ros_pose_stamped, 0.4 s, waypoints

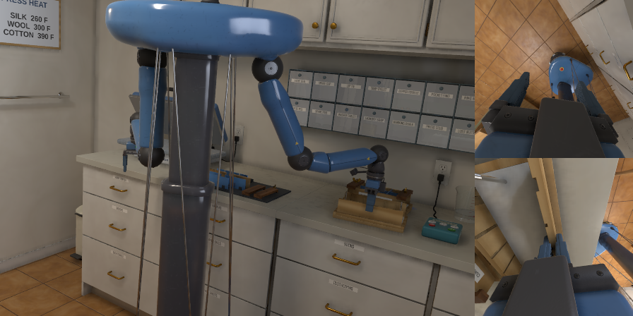R 227 -673 70, 0 0 -100, -95 30 0, 12. L 300 342 92, 0 0 -100, 26 -97 0, 94. Base. Camera -1530 -348 591, 97 13 -21, 15 -99 9
right_pose: {position: {x: 0.2273, y: -0.6730, z: 0.0698}, orientation: {x: 0.591, y: -0.807, z: -0.002, w: 0.000}}
right_gripper: {position: 0.0115}
left_pose: {position: {x: 0.3000, y: 0.3424, z: 0.0916}, orientation: {x: 0.991, y: 0.131, z: 0.000, w: 0.000}}
left_gripper: {position: 0.0940}
base: {forward: 0.0000, left: 0.0000, turn_left: 0.000}

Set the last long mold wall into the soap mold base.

right_pose: {position: {x: 0.2274, y: -0.6730, z: 0.0695}, orientation: {x: 0.591, y: -0.807, z: -0.002, w: 0.000}}
right_gripper: {position: 0.0235}
left_pose: {position: {x: 0.3001, y: 0.3426, z: 0.0915}, orientation: {x: 0.991, y: 0.131, z: 0.000, w: 0.000}}
base: {forward: 0.0001, left: -0.0003, turn_left: 0.000}
